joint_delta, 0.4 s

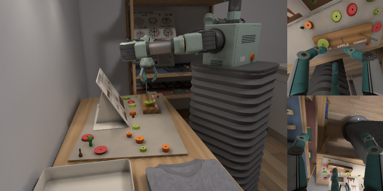R joints 110 59 -87 131 -111 121 82, 350 -261 1137, 0 0 -100, -64 77 0, 142, tips 0 -82 147, 71 41 147, -71 41 147. L joints 81 52 -80 117 -133 117 5, 438 249 1004, 0 0 -100, 94 -34 0, 53, tips 0 35 146, 30 -17 146, -30 -17 146. Torso joints 427. Base. Camera -546 1075 1306, 74 -60 -30, -63 -77 -3

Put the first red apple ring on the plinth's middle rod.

R500501501502501500501500 L545330463268507485387504t500502501i502499501m499499501 B500500500
